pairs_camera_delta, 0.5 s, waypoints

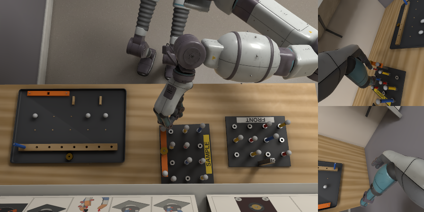R -649 -84 889, -1 27 96, -47 85 -24, 119, tips 21 -14 152, 30 130 154, 6 130 155. L 51 43 973, 25 55 79, 63 -71 30, 15, tips 21 -33 153, 23 -83 155, 8 -54 92. Camera 1154, 0 -27 -96

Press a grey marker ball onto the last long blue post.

R: position x=+0 y=+0 z=+0 rotation rx=+0.0 ry=+0.1 rz=+0.0 index index_x=+0 index_y=+0 index_z=+0 middle middle_x=+0 middle_y=+0 middle_z=+0 | L: position x=-199 y=-20 z=+4 rotation rx=-0.5 ry=+2.7 rz=+9.7 grip=+1 thumb thumb_x=+0 thumb_y=+1 thumb_z=+0 index index_x=+0 index_y=+0 index_z=+0 middle middle_x=+0 middle_y=+0 middle_z=+0
